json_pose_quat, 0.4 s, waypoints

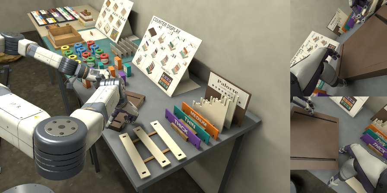R 433 -390 37, -23 23 -95, 94 -21 -28, 96, tips 15 -12 123, 23 99 126, 7 106 126, -10 40 66, -21 39 60. L 578 -199 35, 42 -20 -89, -41 83 -38, 79, tips 15 2 124, 24 -92 125, 6 -92 125, -10 -40 66, -21 -39 59. Base. Camera -48 -876 664, 65 48 -59, 60 -80 0
{"right": {"position": [0.433, -0.390, 0.037], "rotation": [0.163, -0.776, -0.608, 0.019], "gripper": 0.096, "thumb": [0.015, -0.012, 0.123], "index": [0.023, 0.099, 0.126], "middle": [0.007, 0.106, 0.126], "ring": [-0.010, 0.040, 0.066], "little": [-0.021, 0.039, 0.060]}, "left": {"position": [0.578, -0.199, 0.035], "rotation": [0.181, -0.250, 0.938, -0.154], "gripper": 0.079, "thumb": [0.015, 0.002, 0.124], "index": [0.024, -0.092, 0.125], "middle": [0.006, -0.092, 0.125], "ring": [-0.010, -0.040, 0.066], "little": [-0.021, -0.039, 0.059]}, "base": [0.000, 0.000, 0.000]}

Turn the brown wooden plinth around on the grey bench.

{"right": {"position": [0.399, -0.378, 0.036], "rotation": [0.175, -0.743, -0.646, 0.000], "gripper": 0.095, "index": [0.025, 0.091, 0.128], "middle": [0.007, 0.105, 0.126]}, "left": {"position": [0.609, -0.219, 0.035], "rotation": [0.181, -0.219, 0.945, -0.159], "gripper": 0.063, "thumb": [0.014, -0.007, 0.125], "index": [0.024, -0.093, 0.125], "middle": [0.006, -0.093, 0.125]}}
